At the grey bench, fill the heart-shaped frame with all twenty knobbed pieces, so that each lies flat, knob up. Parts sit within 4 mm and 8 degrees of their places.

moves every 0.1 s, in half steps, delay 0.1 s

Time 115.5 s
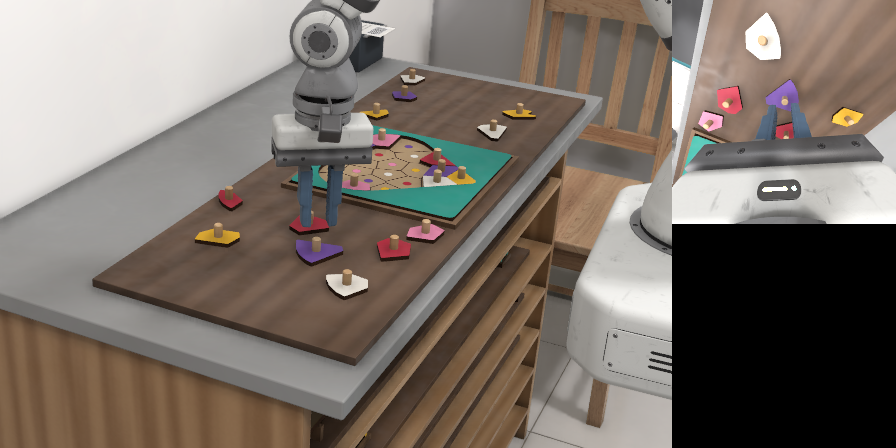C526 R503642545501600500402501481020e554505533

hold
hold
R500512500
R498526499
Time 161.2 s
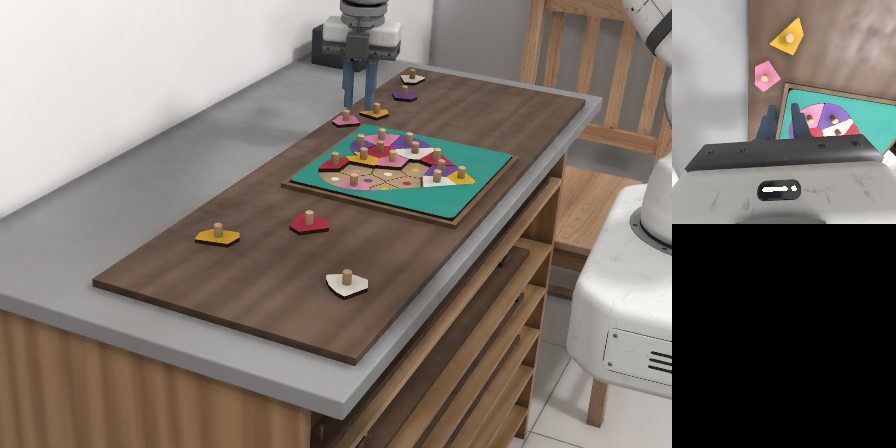C526 R517640648501600500596499470020e562527586

R483508539500566500500
R489510527500544500500
R495506514502524501500
R498504506
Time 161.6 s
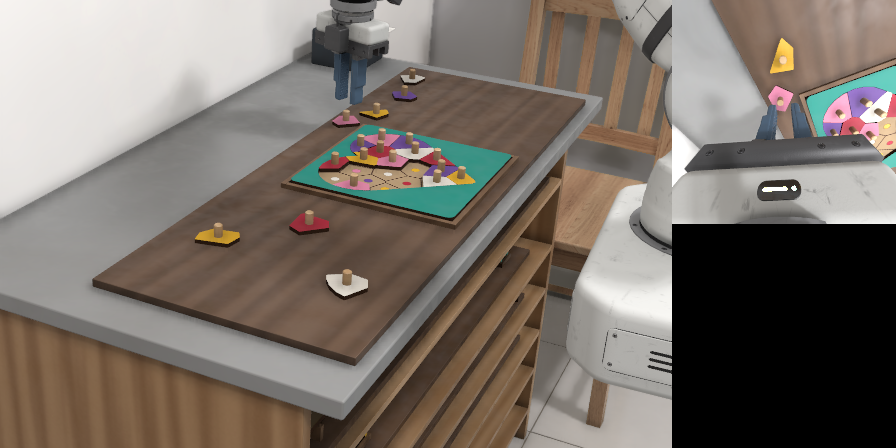C526 R514642656501600500571499430020e560535591

hold
R500500500500500500500
hold
R500500500
R500512500
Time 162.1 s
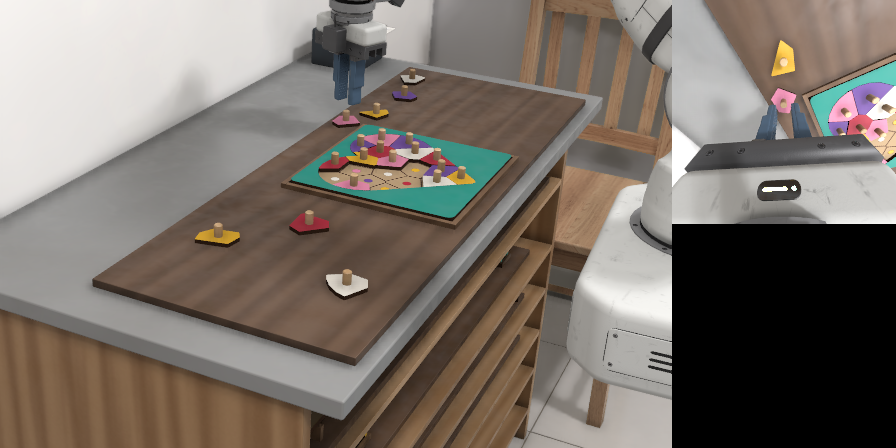C526 R513642657501600500568500426020e560536591

R500524500
R499534502
R499534502500500500489
R500524500
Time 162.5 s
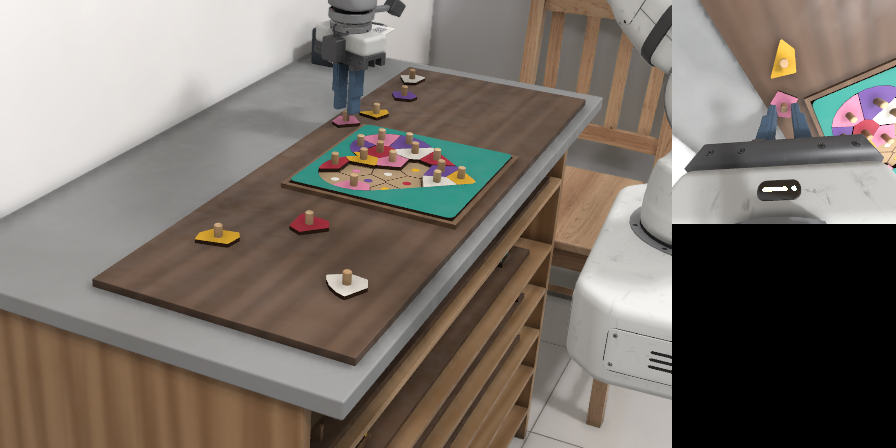C526 R513647657501600500568500426020e559538592

hold
R500500500
R502500501500500500497
hold
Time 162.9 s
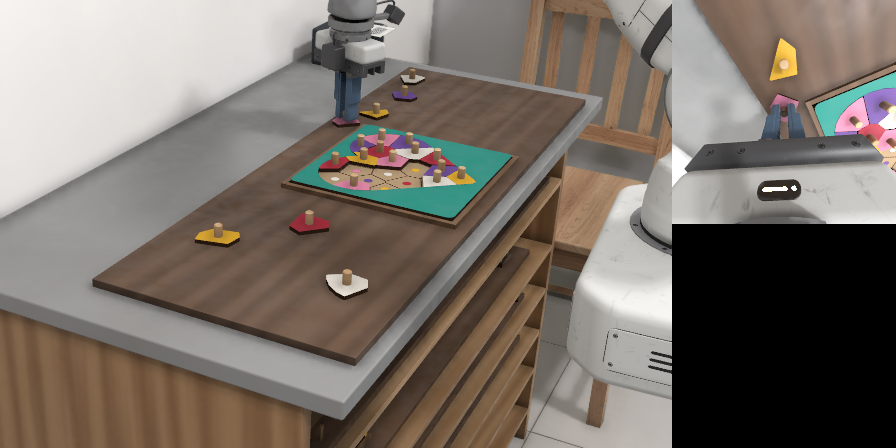C526 R513650657501600500568500426010e558540593

hold
hold
R500488500
R499476497
R501458496500496500500
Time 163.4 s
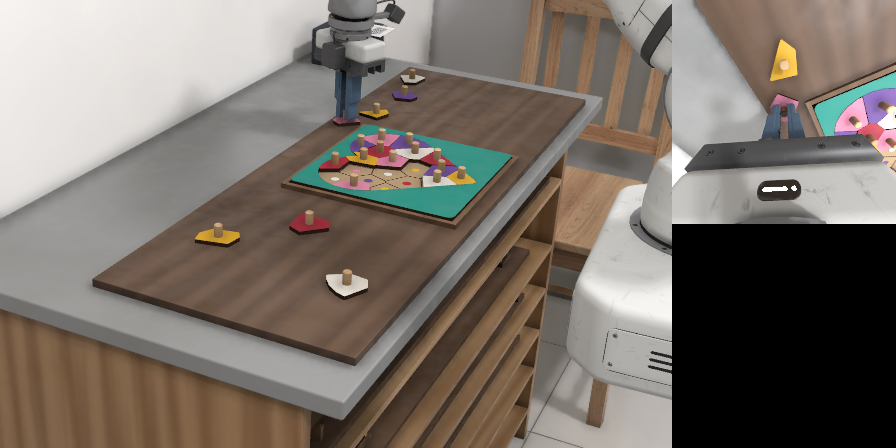C526 R513648658501600500568499426009e558539593

R501452491500490500500
R501462481500474500500
R502478465500454500500
R503492446500428500500
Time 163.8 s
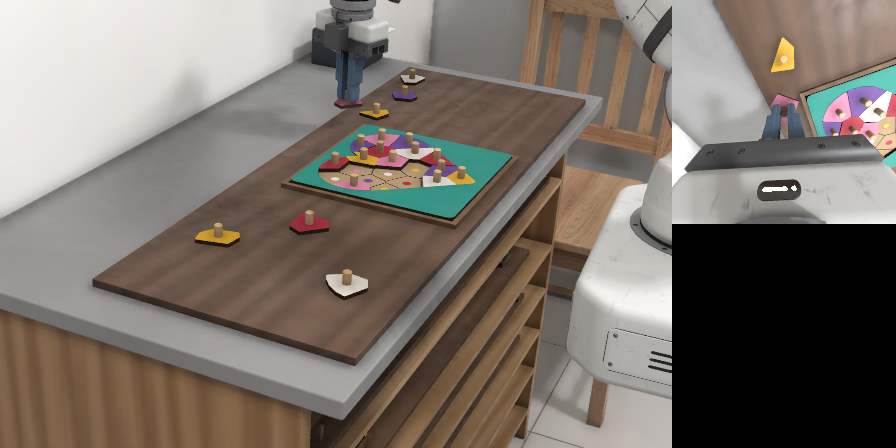C526 R514641655501600500576500435009e560534590

R503496432500408500500
R505498421500394500500
R507500415498386499500
R506500412498382499500
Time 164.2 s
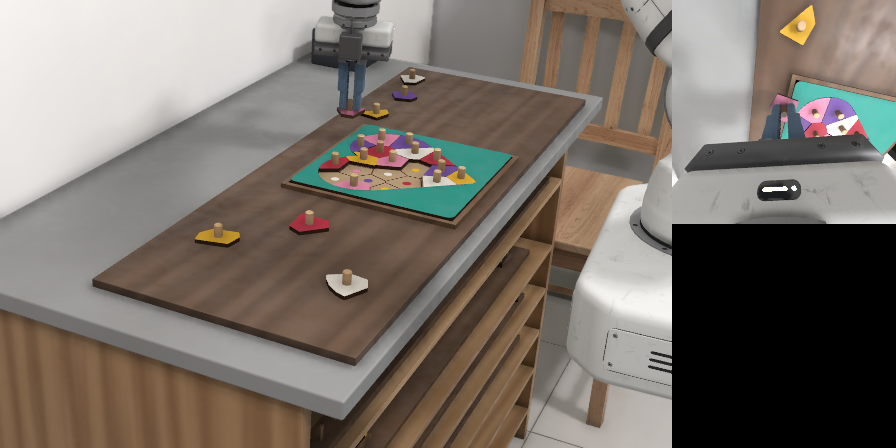C526 R514640641500600500600500494009e560526584

R505500414500382500500
R505500414500384500500
R507500415501384498500
R506500417501386498500
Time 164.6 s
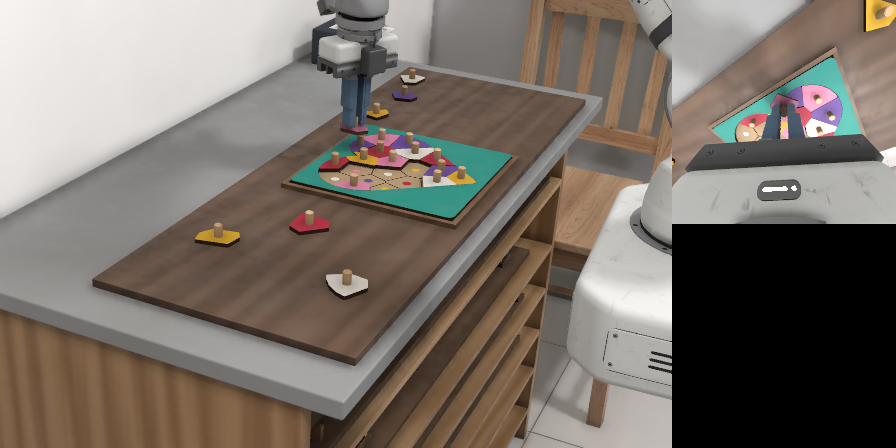C526 R515640624500600500574500568009e561518575

R505500421498392499500
R504504433498410499500
R503510449498430499500
R501520470500454500500
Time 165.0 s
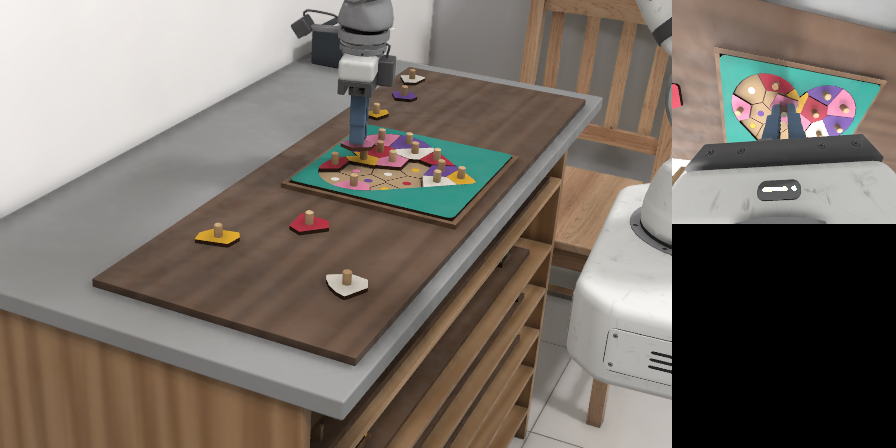C526 R516641609501600500514500599009e561512567

R501526484500476500500
R502526494500492500500
R501518498
R500510500
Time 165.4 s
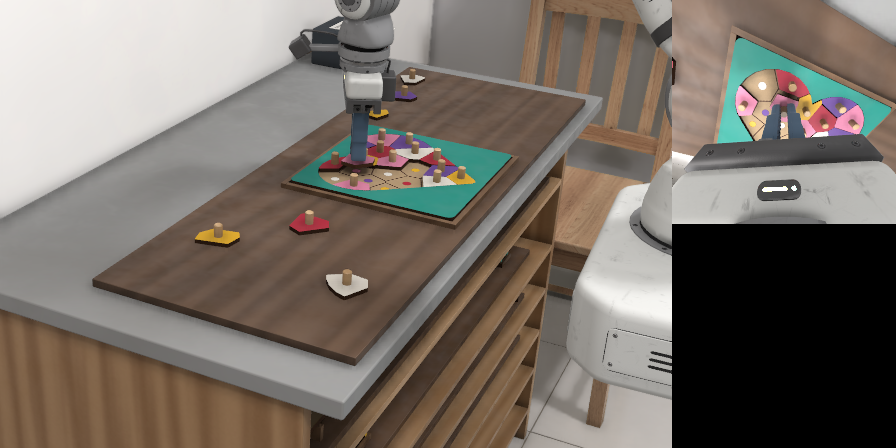C526 R516645606501600500497500600009e560513566

R500504500500500500500
hold
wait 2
R499500502
R499502502500502500500
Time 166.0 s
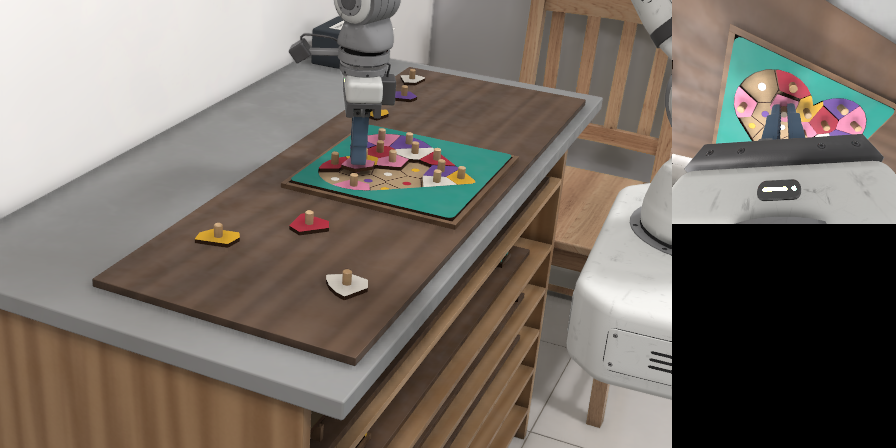C526 R516646606501600500497500600009e559514567

R499504502
R500506500
R499506502
R499504502
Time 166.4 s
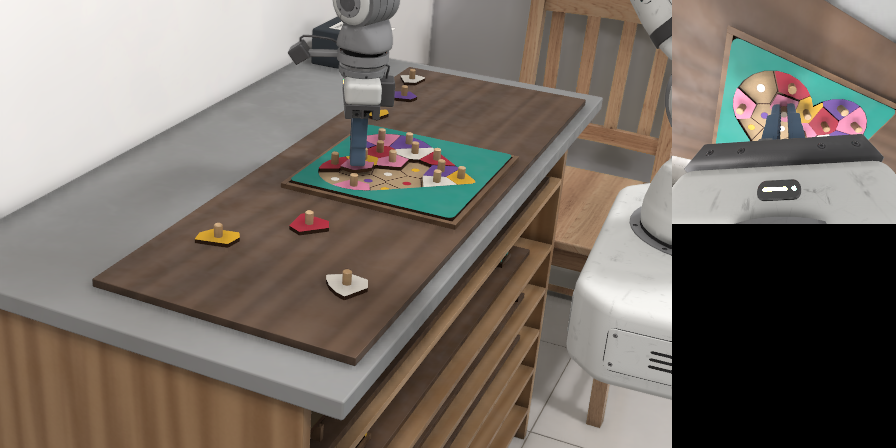C526 R516647606501600500498500600009e559514567

R498502503
hold
R501502503
hold
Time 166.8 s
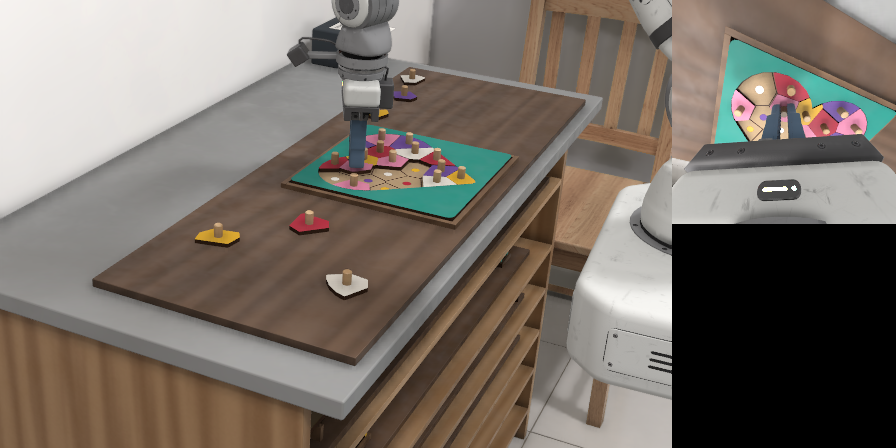C526 R516648607501600500498500600009e558515568

R500504500
hold
hold
hold
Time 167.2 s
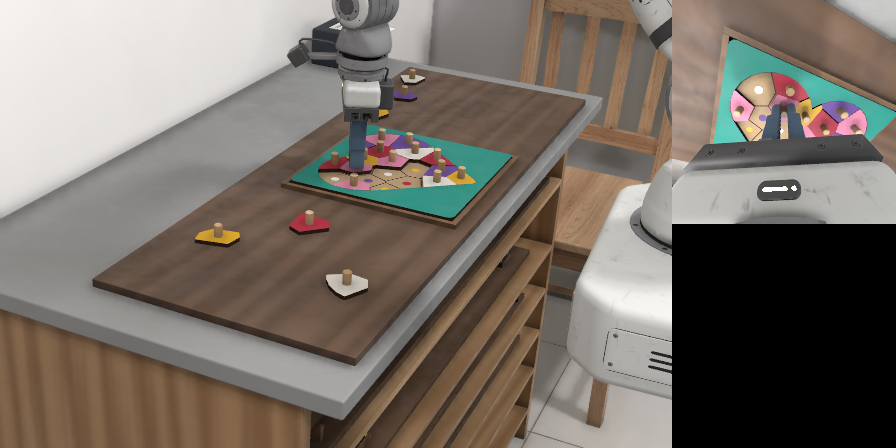C526 R516648607501600500498500600009e558515568

R500502500500500500511
hold
hold
hold
R500492500
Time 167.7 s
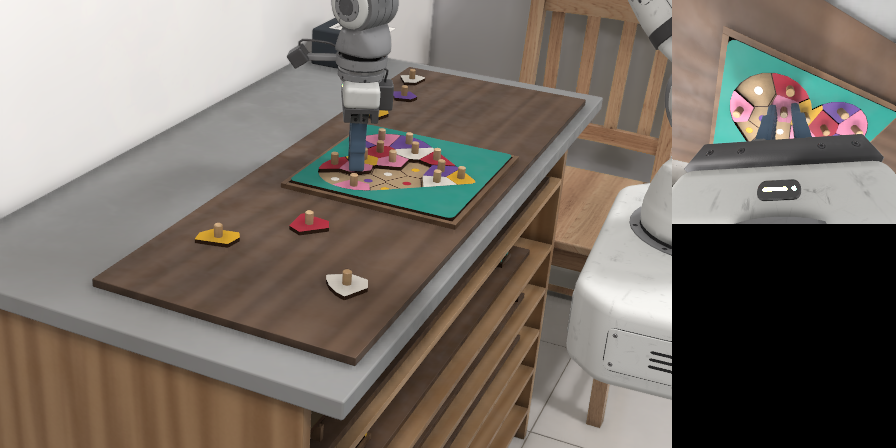C526 R516648607501600500498500600020e558515568

R500482500
R501470496
R500460490
R499464473
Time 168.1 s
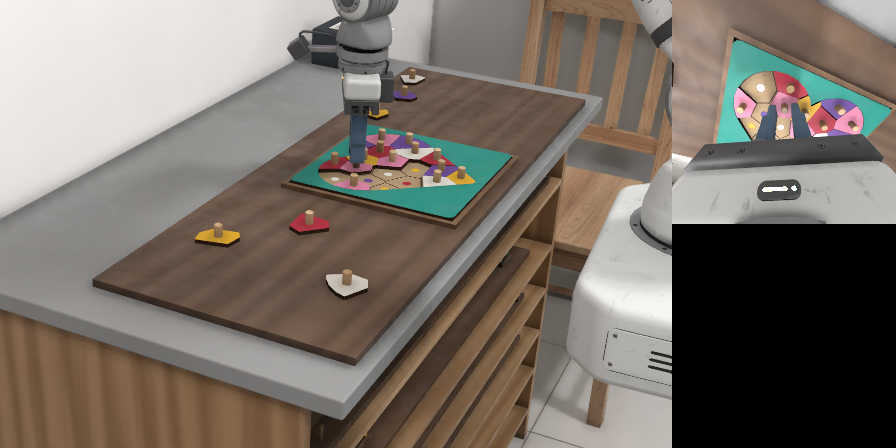C526 R516644606501600500498500600020e559514567

R498480453
R497494426
R494498402500502500500
R495500383
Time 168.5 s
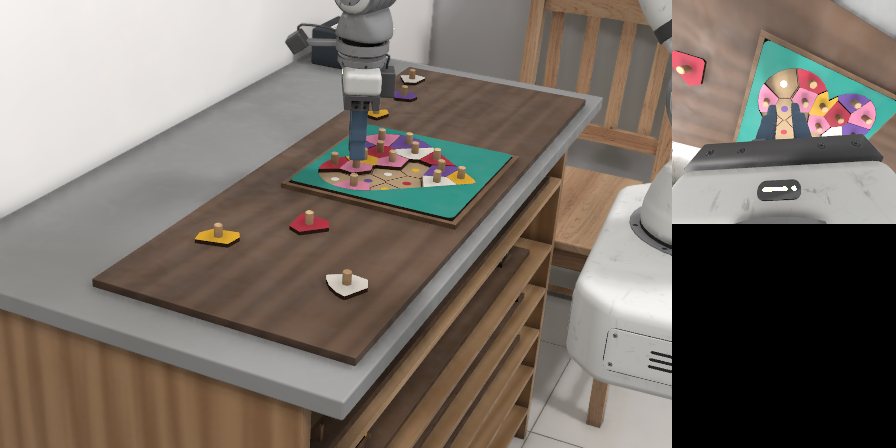C526 R515641596501600500498500600020e561509561

R493500375
R494500373
R494500373
R494500373
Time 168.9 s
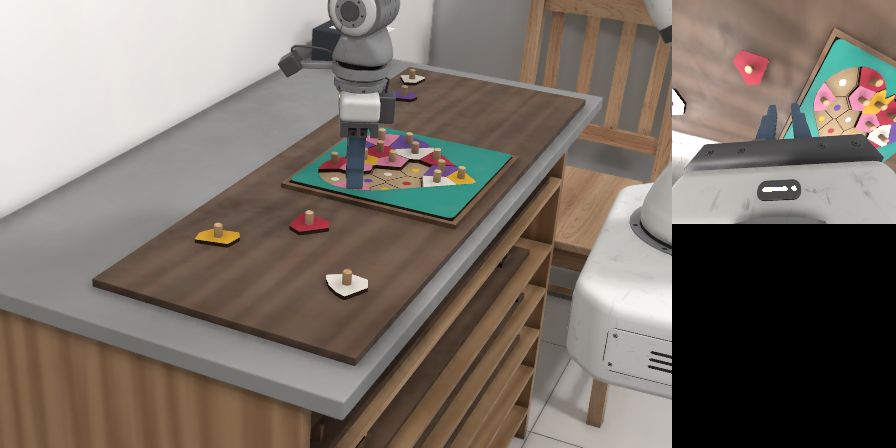C526 R514640571501600501499499600020e560504548

R493500372497502501500
R493500372
R494500373
R495502383
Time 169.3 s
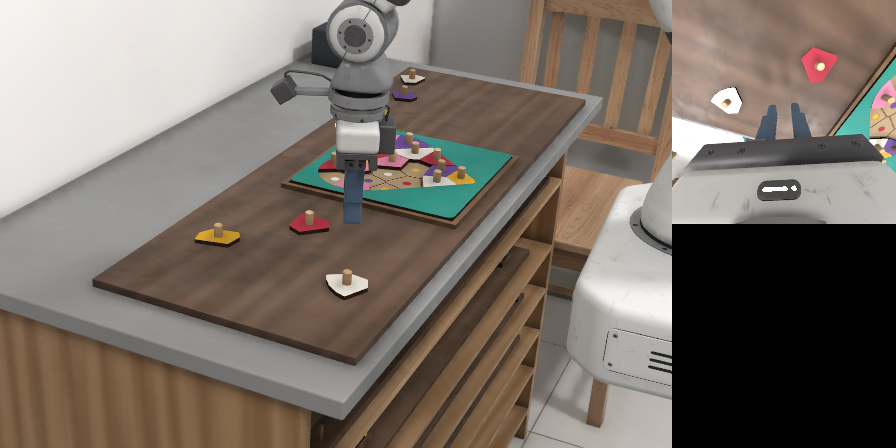C526 R513641545501600501500499600020e559502535

R494502399
R495504422
R497506447
R497506472
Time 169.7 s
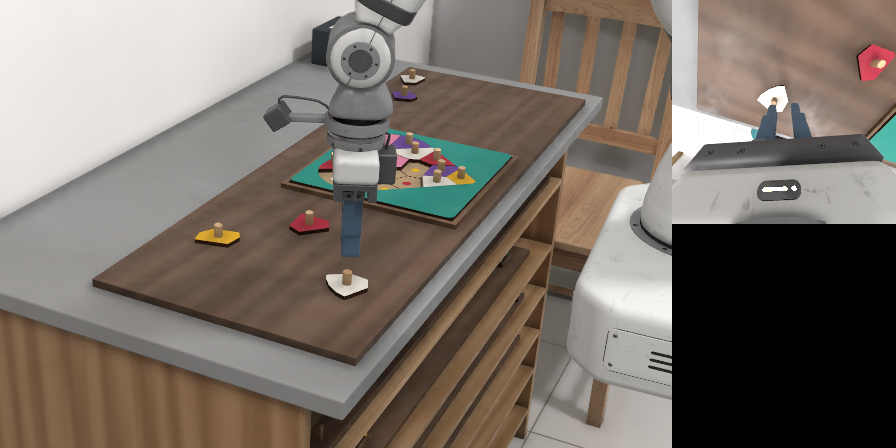C526 R512641527501600501500499600020e558501525

R498504489
hold
hold
hold
R500512500
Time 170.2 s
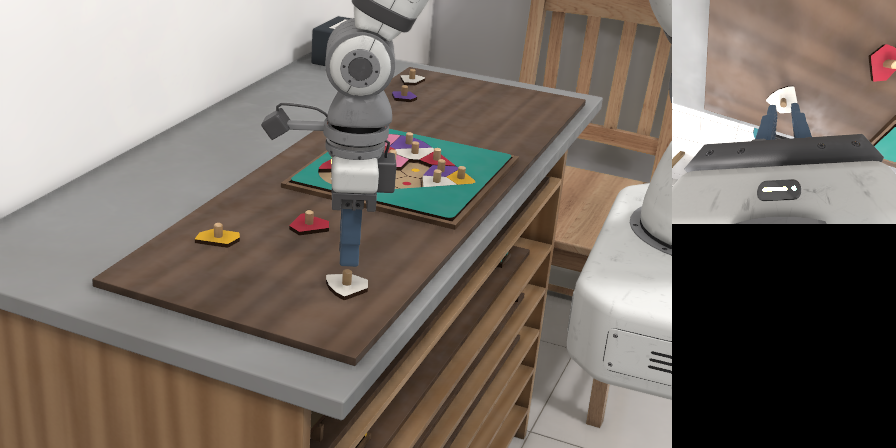C526 R512642524500600500500500600020e558502523

R500526500
R498536499
R498534499500500500489
R500522500
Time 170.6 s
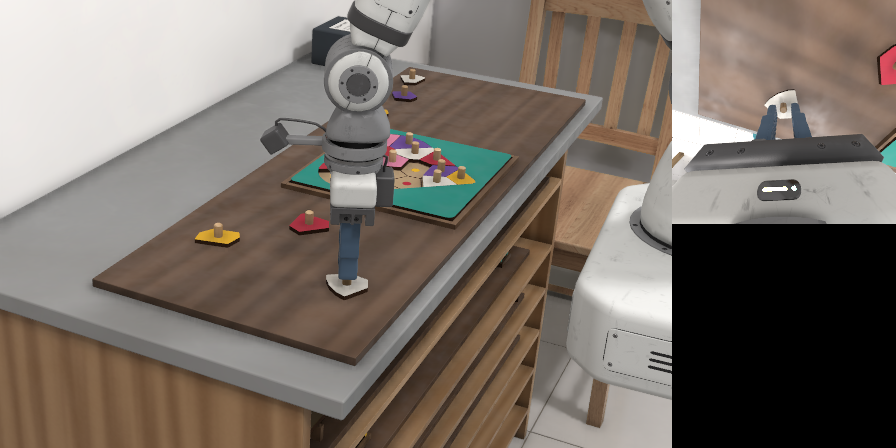C526 R511647524501600500500500600020e554504523

R500510500
hold
R500502500500500500497
hold
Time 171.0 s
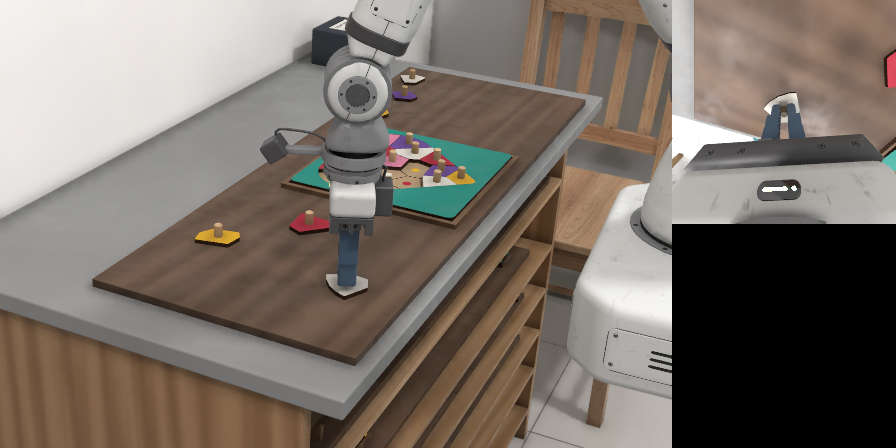C526 R511649524500600500500500600010e551506523

hold
R502490501
R502478501
R501460503
R500452510
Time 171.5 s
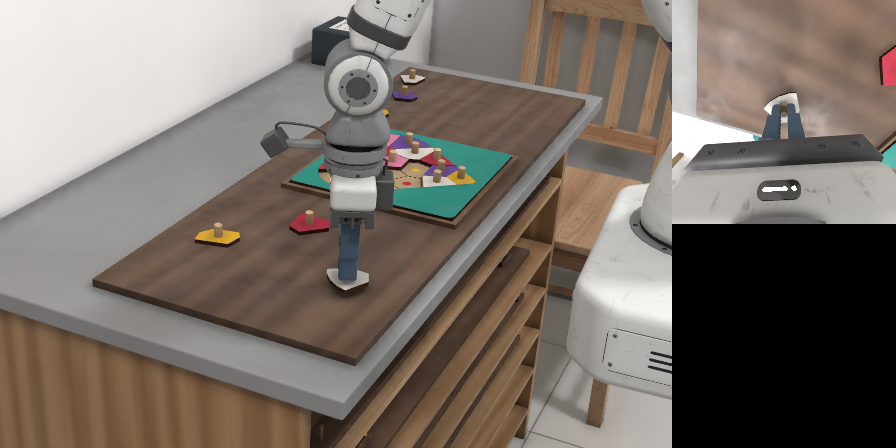C526 R511646524500600500500500600009e553505523

R498462528500502500500
R498478552
R497492580
R495496600
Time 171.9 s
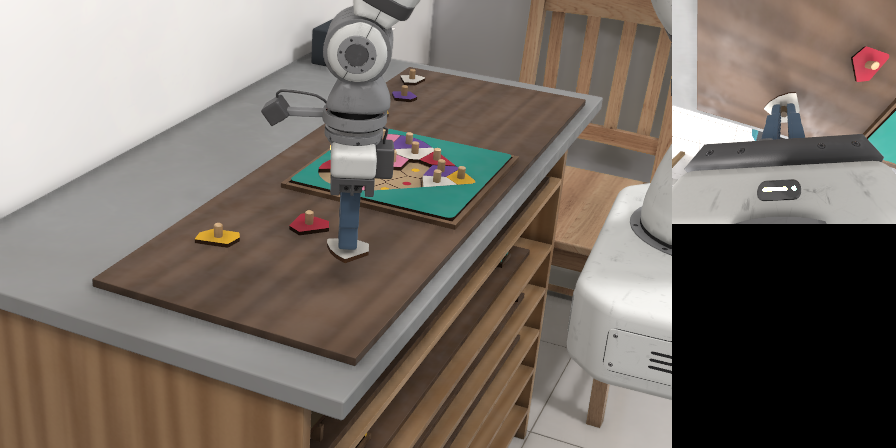C526 R511640531501600500501500600009e559501526

R495500615500502500500
R495500622
R497500626
R497500626503502499500
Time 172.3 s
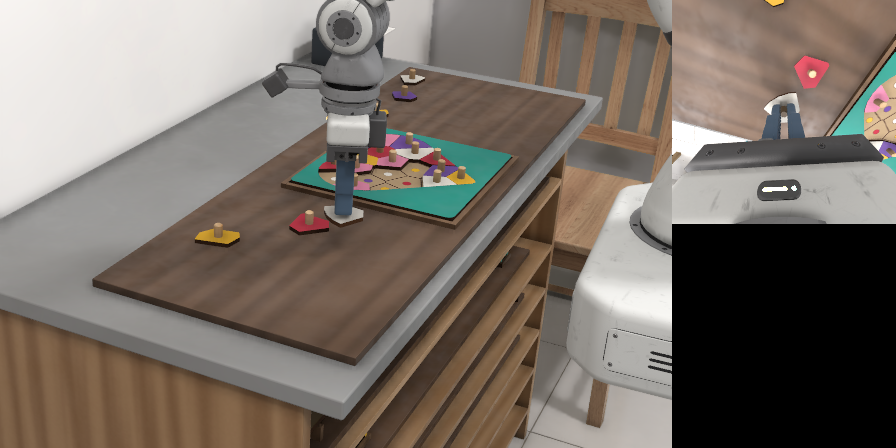C526 R510640554501600499502501600009e559502537

R495500625
R495500625
R495498622502502501500
R495500615
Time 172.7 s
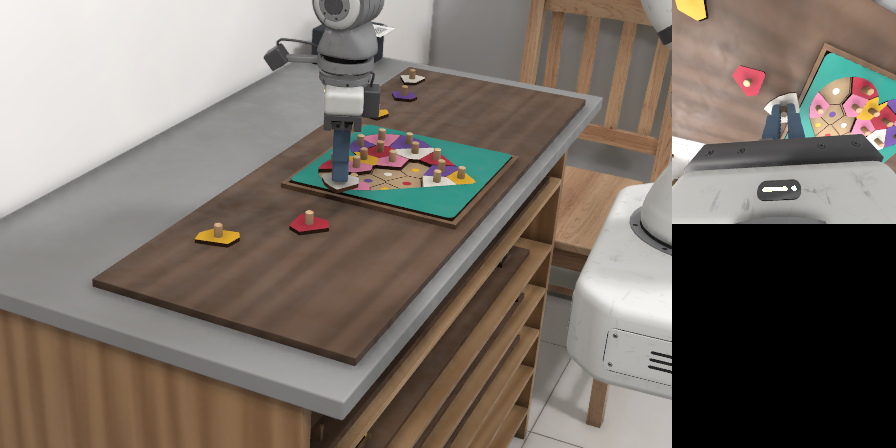C526 R509640579501600499503500600009e558506549

R495504596
R496510574
R499518545
R499526523
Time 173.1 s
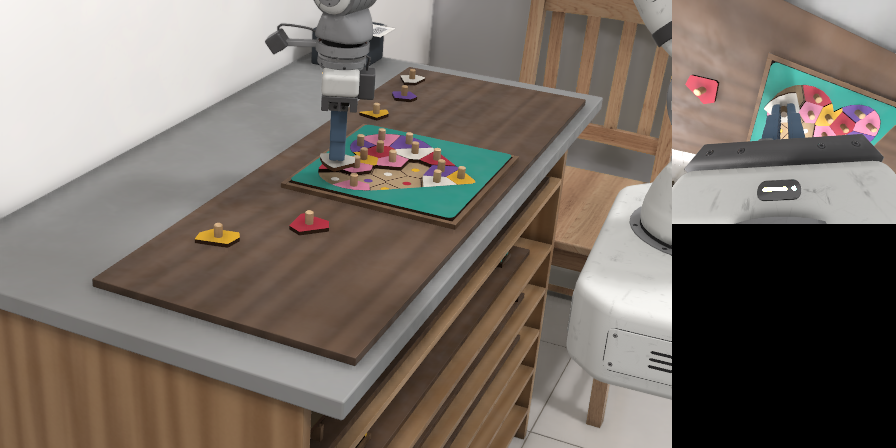C526 R509641597500600500504500600009e558511560

R500526507
R501518503
R500508500
hold
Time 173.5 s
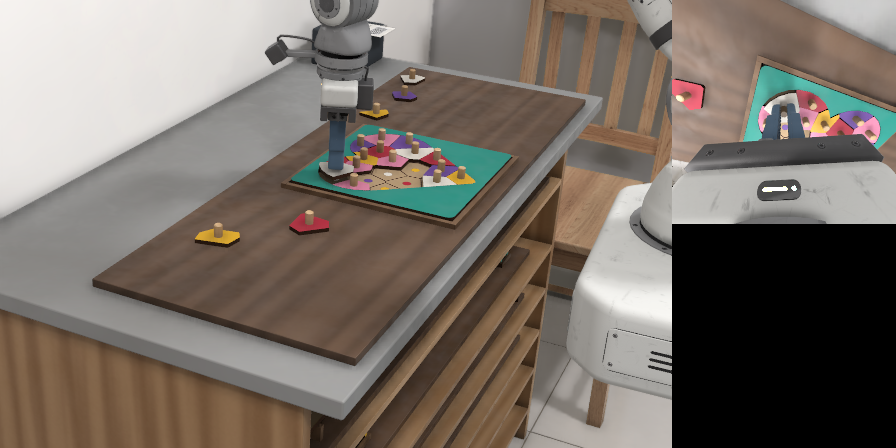C526 R509645599500600500504500600009e555514563

hold
hold
R500500500500502500500
hold
R500502500500502500500
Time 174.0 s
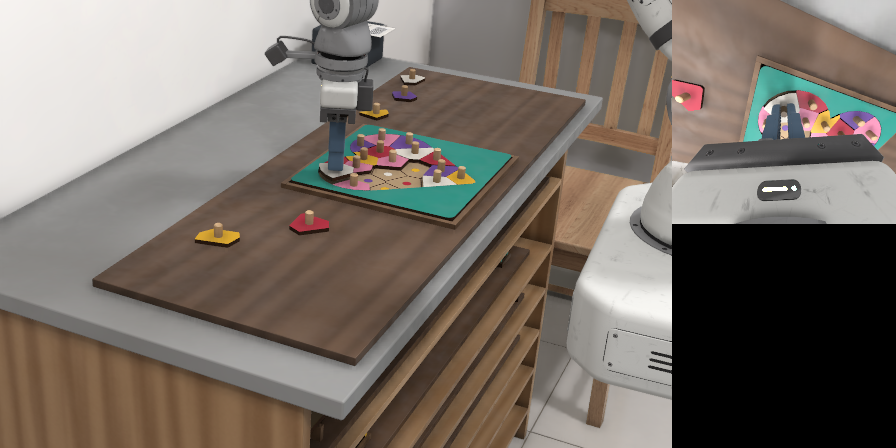C526 R509646599500600500504500600009e555514563

R501504498
R501506498
R500508500
R500506500
